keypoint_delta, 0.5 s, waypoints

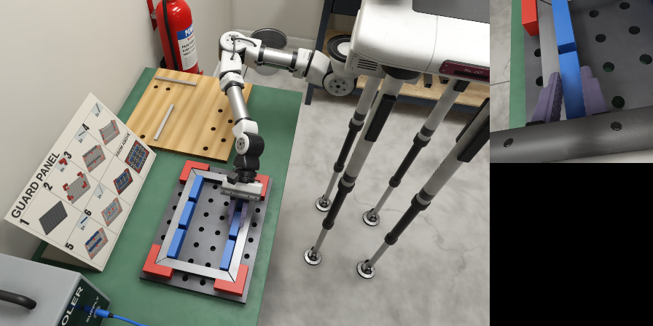R -22 936 457, -18 63 -76, -97 0 23, 23. Base. Camera 999, 0 82 58, 100 0 0

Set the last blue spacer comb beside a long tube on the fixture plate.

R500500500512500498488500503 B500500500
